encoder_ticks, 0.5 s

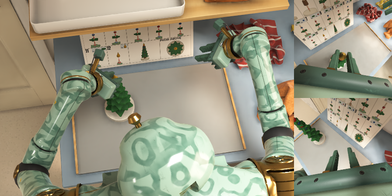R joints 32 23 -7 105 93 -115 8, 523 -200 256, 37 53 -76, 82 -57 0, 27. L joints 33 23 -29 120 76 -107 34, 476 85 262, 43 -48 -76, -74 -67 0, 22. Torso joints 387. Base. Camera -66 71 1333, 39 -6 -92, -15 -99 0
2407,2311,1967,3243,3104,741,2133,27,2420,2305,1720,3413,2917,832,2431,22,387,0,0,2048

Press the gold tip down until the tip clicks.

2408,2311,1967,3242,3104,741,2133,27,2481,2314,1685,3407,2983,749,2516,27,387,0,0,2048
